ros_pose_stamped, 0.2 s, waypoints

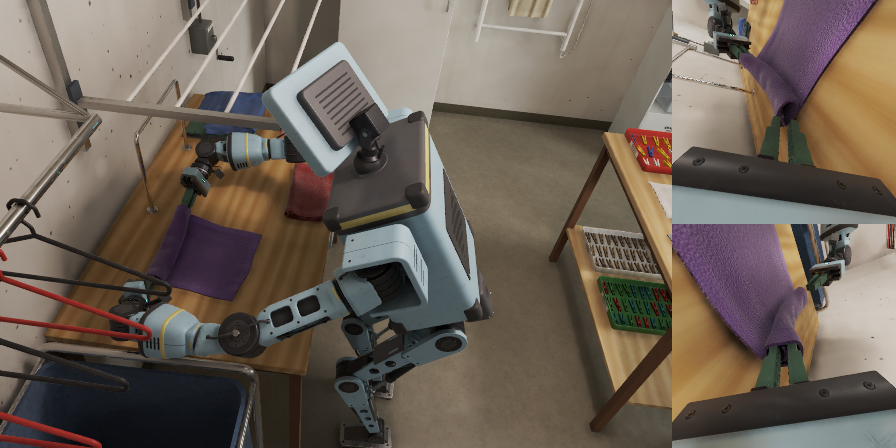R 685 -157 842, 13 90 -41, 18 39 90, 11. L 686 157 831, 13 -89 -43, -18 41 -90, 12. Base. Camera 127 1046 1994, 4 -73 -69, -99 -12 6
right_pose: {position: {x: 0.6855, y: -0.1572, z: 0.8424}, orientation: {x: 0.112, y: 0.833, z: 0.543, w: 0.005}}
right_gripper: {position: 0.0111}
left_pose: {position: {x: 0.6857, y: 0.1574, z: 0.8311}, orientation: {x: -0.111, y: 0.838, z: -0.534, w: 0.009}}
left_gripper: {position: 0.0120}
base: {forward: 0.0000, left: 0.0000, turn_left: 0.000}

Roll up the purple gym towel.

right_pose: {position: {x: 0.6810, y: -0.1698, z: 0.8538}, orientation: {x: 0.111, y: 0.832, z: 0.543, w: 0.004}}
right_gripper: {position: 0.0117}
left_pose: {position: {x: 0.6812, y: 0.1694, z: 0.8428}, orientation: {x: -0.111, y: 0.838, z: -0.534, w: 0.009}}
